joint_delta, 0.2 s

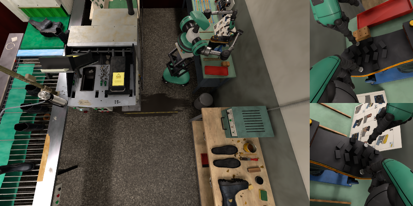R joints 116 52 -93 94 106 -78 -8, 515 -185 1088, -16 -19 -97, 61 75 -24, 72, tips 15 -13 123, 15 105 124, 6 44 74, -10 40 66, -21 39 60. L joints 104 7 -73 49 101 -93 -44, 572 -9 1098, -2 25 -97, -2 97 25, 72, tips 15 12 123, 16 -105 124, 6 -44 75, -10 -41 66, -21 -39 60. Torso joints 249. Base. Camera -873 -1035 2448, 10 25 -96, 94 -33 1

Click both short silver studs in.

R516500480502509509498499t500501500i500500500m500500500r500500500l500500500 L499510477517513521501499t500499500i501500500m500500500r500500500l500501500 B500500500
